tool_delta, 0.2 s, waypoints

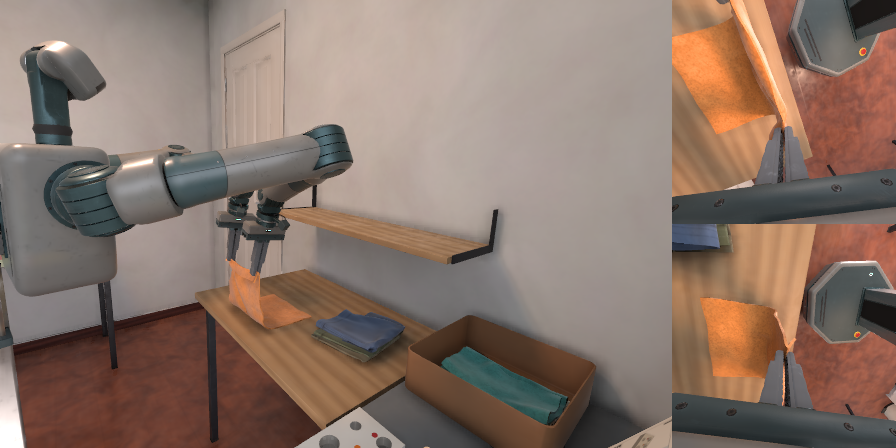R -246 357 1012, -22 97 9, -76 -12 -63, 4. L -370 357 1156, -17 98 6, -86 -12 -50, 4. Base. Camera 564, 1 19 98, 100 -4 0

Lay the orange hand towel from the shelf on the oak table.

R502504506498500500499 L502503505498501500499 B500500500
